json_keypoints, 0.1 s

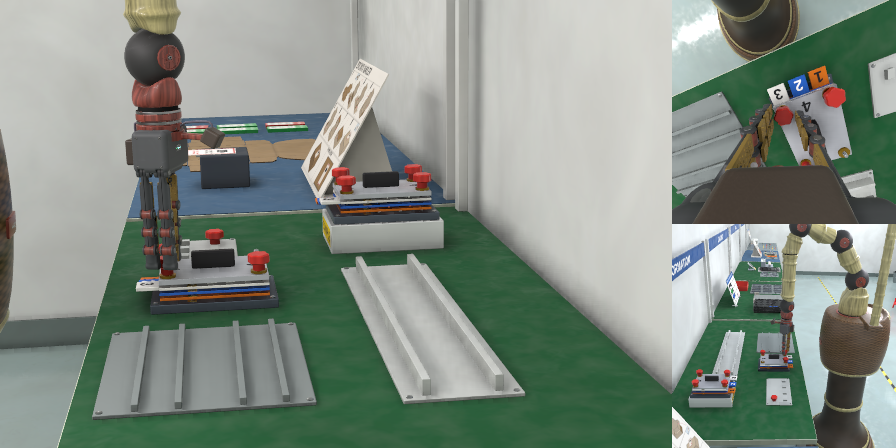R 414 16 887, 1 0 -100, 33 94 0, 37. Base. Camera 469 -1563 1277, 12 97 -22, 99 -12 -2
{"arm": {"points": [413.5, 16.4, 1007.2, 405.0, -10.9, 887.3, 423.8, 42.7, 887.2]}, "base": [0.0, 0.0, 0.000]}

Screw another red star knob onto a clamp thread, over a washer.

{"arm": {"points": [412.0, 16.3, 1007.6, 407.6, -2.7, 887.7, 419.4, 34.3, 887.7]}, "base": [0.1, 0.0, 0.000]}
